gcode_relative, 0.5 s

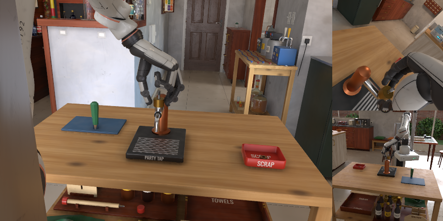R 542 -359 175, -1 1 -100, -14 -99 0, 37, tips 21 37 176, 34 95 177, 9 96 178, -14 58 86, -31 56 78. Camera -264 -118 443, 89 -30 -34, -31 -95 3

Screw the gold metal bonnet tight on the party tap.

G91 G1 X-1.2 Y0.6 Z0.2 A0.4 B0.1 C39.0 S38.0
M100 (middle) 0.0 0.9 0.0
M100 (ring) -1.0 0.2 2.7
M100 (little) 1.2 -0.2 1.7
